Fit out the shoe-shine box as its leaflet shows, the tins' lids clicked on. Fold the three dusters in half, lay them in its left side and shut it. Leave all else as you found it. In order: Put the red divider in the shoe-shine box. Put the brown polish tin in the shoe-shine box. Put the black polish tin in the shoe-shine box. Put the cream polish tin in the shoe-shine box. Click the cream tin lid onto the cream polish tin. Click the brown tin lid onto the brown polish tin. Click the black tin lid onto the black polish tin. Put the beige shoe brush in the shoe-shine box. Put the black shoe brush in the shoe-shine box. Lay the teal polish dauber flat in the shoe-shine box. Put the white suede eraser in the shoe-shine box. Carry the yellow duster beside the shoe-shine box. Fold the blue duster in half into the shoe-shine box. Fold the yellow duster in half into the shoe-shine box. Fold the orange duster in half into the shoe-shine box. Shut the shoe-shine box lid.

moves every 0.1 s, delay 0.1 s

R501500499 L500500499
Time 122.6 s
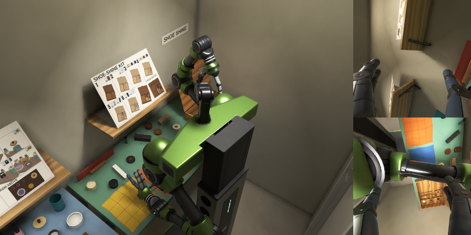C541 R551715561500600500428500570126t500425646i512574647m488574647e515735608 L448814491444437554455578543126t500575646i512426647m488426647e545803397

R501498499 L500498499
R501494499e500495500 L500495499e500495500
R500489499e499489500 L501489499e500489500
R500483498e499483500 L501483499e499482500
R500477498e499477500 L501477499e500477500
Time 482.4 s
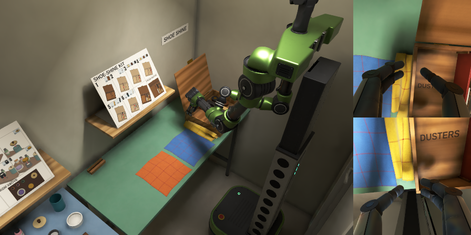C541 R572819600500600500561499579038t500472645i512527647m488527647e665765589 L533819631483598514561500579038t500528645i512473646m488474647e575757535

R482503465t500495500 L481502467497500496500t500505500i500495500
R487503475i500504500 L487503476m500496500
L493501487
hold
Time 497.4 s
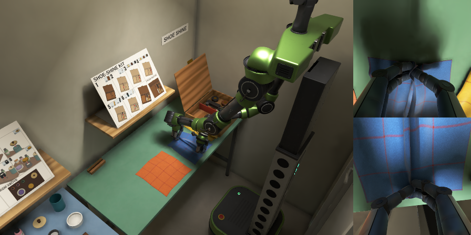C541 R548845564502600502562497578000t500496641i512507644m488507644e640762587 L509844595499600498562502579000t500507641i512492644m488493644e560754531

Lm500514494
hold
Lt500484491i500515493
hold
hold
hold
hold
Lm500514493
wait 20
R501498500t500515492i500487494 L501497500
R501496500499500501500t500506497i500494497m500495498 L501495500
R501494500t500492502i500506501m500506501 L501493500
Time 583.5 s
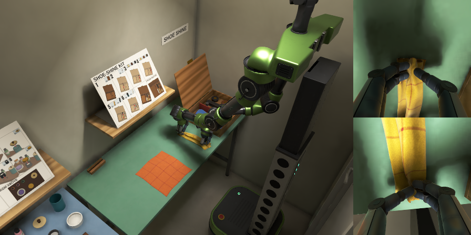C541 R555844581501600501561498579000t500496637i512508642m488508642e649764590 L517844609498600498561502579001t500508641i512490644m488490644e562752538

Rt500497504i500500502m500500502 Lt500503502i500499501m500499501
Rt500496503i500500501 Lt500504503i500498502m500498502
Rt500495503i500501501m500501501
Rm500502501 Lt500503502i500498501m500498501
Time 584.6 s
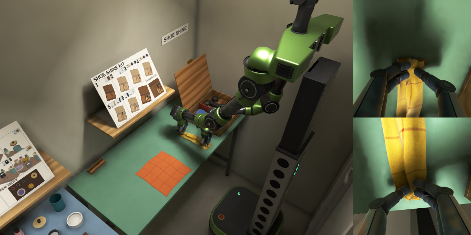C541 R555843581501600501561498579005t500489644i512510646m488510645e649764590 L517843609498600498561502579006t500512645i512489645m488488646e562752538

Rt500521488i500483492m500483492 Lt500478488i500517493m500518492
R500501499i500485493m500485493
hold
Li500514494m500514494
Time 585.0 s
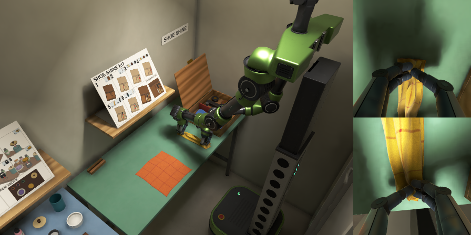C541 R555844581501600502561498579000t500495641i512506644m488507644e649764590 L517844609498600498561502579000t500506642i512493644m488493644e562752538

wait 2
R501498499 L501498500i500514493m500514493
R501495499 L501495500
R501492499 L501491500
R500489499 L501488499
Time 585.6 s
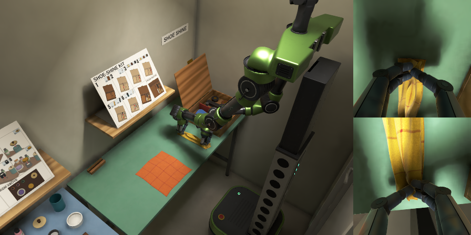C541 R555843581501600501561498579000t500495641i512506644m488506644e649764590 L517842609498600498561502579000t500505642i512494644m488494644e562753537

R501487499 L502487499i500514494
R501486499 L502486499
R501487500 L501487500
R501489500 L501488500m500514493
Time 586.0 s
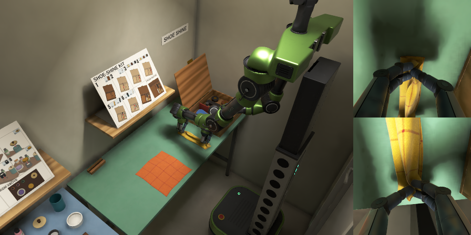C541 R555838580501600501561498579000t500495641i512506644m488506644e650764590 L518838609498600498561502579000t500505642i512494644m488494644e564754535

R501493500
L501496500t500483490
hold
R501499499
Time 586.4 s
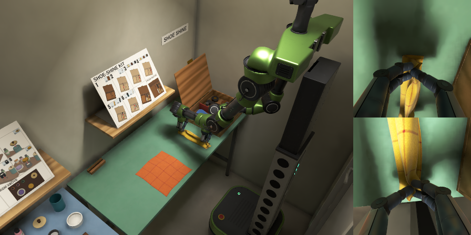C541 R555836580501600501561498579000t500495641i512506644m488506644e651764590 L517836609498600498561502579000t500505642i512494644m488494644e564754535

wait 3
R501495500 L501494499
R501490500 L501489499501500500500
R501483500 L501483500502501501500
R502479499500500501500 L502479500
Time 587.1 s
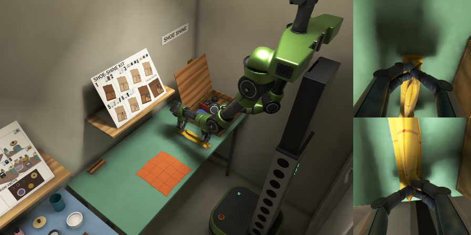C541 R555835581501600501561498579000t500495641i512506644m488506644e651764590 L517834609498600499561502579000t500505642i512494644m488494644e565755534

R502476499499500501500 L503476501503501502500
R503476500 L504475501503500502500
R503475501500500501500 L504475502504500503500
R505476502 L505475504503500503500
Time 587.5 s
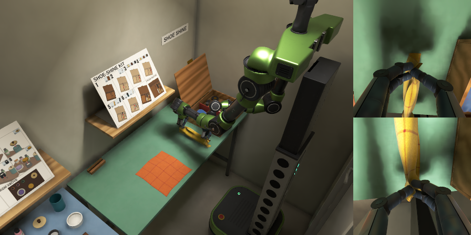C541 R556827581500600501561500579000t500495641i512506644m488506644e653764590 L518827609496600502562500579000t500505642i512494644m488494644e568757531

R507477504501500502500 L507477505503500503500
R509478506501500502500 L509478507503500504500
R510479508502500503500 L510479508504500504500
R511479508 L511479509504500505500
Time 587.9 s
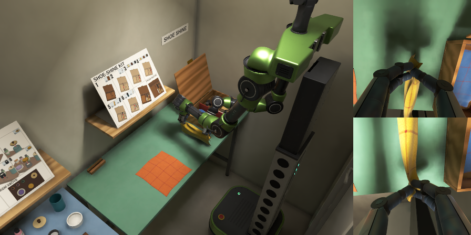C541 R558819582498600502562500579000t500495641i512506644m488506644e657765590 L520819611492600506562500579000t500505642i512494644m488494644e572759529

R512480509502500502500 L511479510504500505500
R511480509 L511480510504500505500
R510481509501500501500 L510482510504500505500
R509483509501500501500 L509483510504500505500
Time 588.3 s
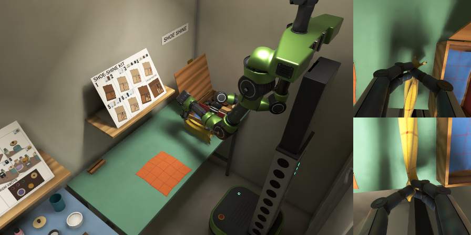C541 R561812586495600503562500579000t500495641i512506644m488506644e661765590 L523812615486599511562500579000t500505642i512494644m488494644e575760527

R507486507 L507487508504500505500
R506490506 L505490506
R504494503 L504494504502500502500
hold
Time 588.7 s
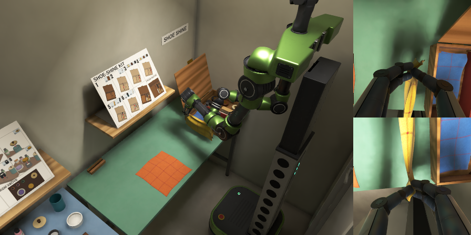C541 R563808588495600504562500579000t500495641i512506644m488506644e662765590 L526808618482597514562500579000t500505642i512494644m488494644e577760527

hold
hold
hold
hold
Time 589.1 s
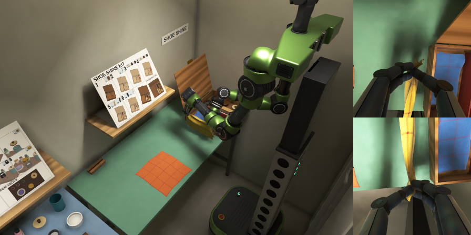C541 R563808589495600504562500579000t500495641i512506644m488506644e662765590 L526808618481597515562500579000t500505642i512494644m488494644e577760527

hold
hold
hold
hold
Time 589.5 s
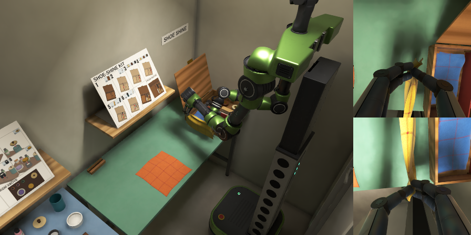C541 R564808589495600504562500579000t500495641i512506644m488506644e662765590 L526808618481597515562500579000t500505642i512494644m488494644e577760527

hold
hold
hold
hold
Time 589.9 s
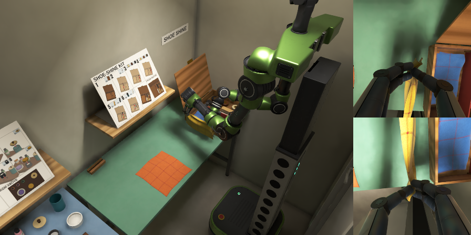C541 R564808589495600504562500579000t500495641i512506644m488506644e662765590 L526808618481597515562500579000t500505642i512494644m488494644e577760527

hold
hold
hold
hold
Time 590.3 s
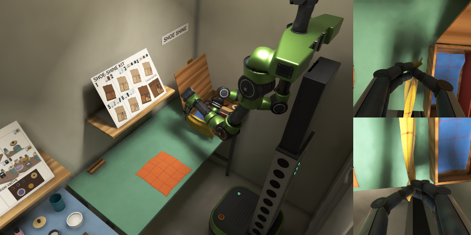C541 R564808589495600504562500579000t500495641i512506644m488506644e662765590 L526808618481597515562500579000t500505642i512494644m488494644e577760527

hold
hold
hold
hold
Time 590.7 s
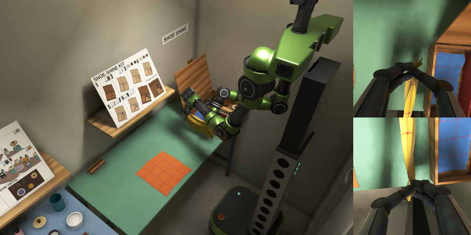C541 R564808589495600504562500579000t500495641i512506644m488506644e662765590 L526808618481597515562500579000t500505642i512494644m488494644e577760527

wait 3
R501495499 L500495500
R501490499501500501500 L500490500500499501500
R502483500 L500483501501498501500
R502479501 L500479502501497501500
R503476503501500501500 L500476504501496501500
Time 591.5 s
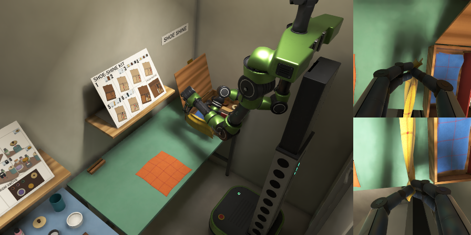C541 R564804589494600505561500579000t500495641i512506644m488506644e662765590 L526804618480597515561500579000t500505642i512494644m488494644e577760527

R503476505 L501476507501495501500
R505479510501500501500 L503479512501494501500
R507484514501500501500 L505484517501493502500
R510489518 L507489520501493502500
